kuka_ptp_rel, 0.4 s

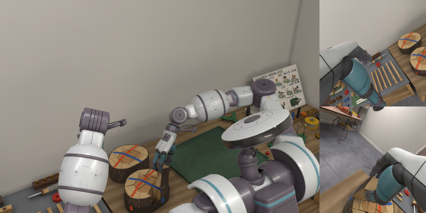R joints 128 33 -102 112 137 -46 -54, 528 115 230, -9 18 -98, -38 90 21, 43, tips 21 25 153, 30 88 155, 6 88 154. L joints 107 93 -31 122 100 -101 31, 434 477 515, 0 0 -100, -100 0 0, 119, tips 21 14 152, 30 -130 154, 6 -130 154. Torso joints 459. Base. Camera -607 812 1368, 73 -44 -52, -52 -85 -1

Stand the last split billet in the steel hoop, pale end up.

R: PTP_REL {A1 -1.75, A2 -3.96, A3 0.86, A4 -1.56, A5 -0.84, A6 1.60, A7 0.54}
R: GRIP(28.2)
L: PTP_REL {A1 -0.06, A2 0.03, A3 -0.08, A4 0.07, A5 -0.02, A6 0.08, A7 0.03}
